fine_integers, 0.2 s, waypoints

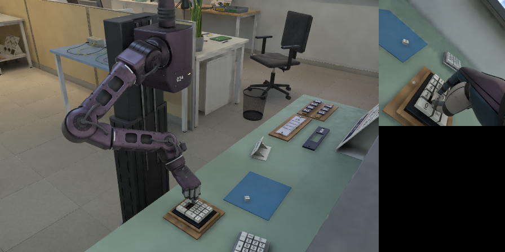R 321 -262 818, 3 -1 -100, 99 -15 4, 6, tips 13 25 105, 13 50 106, 6 37 59, -9 35 53, -18 33 48. Base. Camera 735 -940 1502, -47 75 -47, 85 53 1
32077,-26222,81780,23616,20311,356,599,1280,2506,10453,1301,5031,10565,569,3698,5923,-869,3453,5264,-1829,3285,4759,0,0,0

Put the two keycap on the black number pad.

32052,-26240,81661,23434,20481,357,0,1294,2837,10375,1323,4658,10419,562,3684,6037,-886,3377,5347,-1805,3284,4752,78,-64,4
